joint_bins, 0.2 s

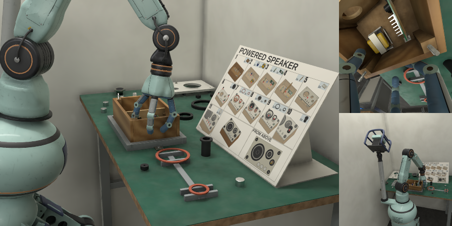R joints 26 13 125 -7 40 40, 275 -191 67, -19 -8 -98, 49 -87 -2, 77, tips 0 -79 147, 26 15 147, -26 15 147. Torso joints 209. Base. Camera -62 -1243 481, 33 89 -32, 94 -34 0

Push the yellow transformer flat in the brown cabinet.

128 130 128 128 125 128 139 128 128 128 128 128 128 128 128 128 128 128 128 128
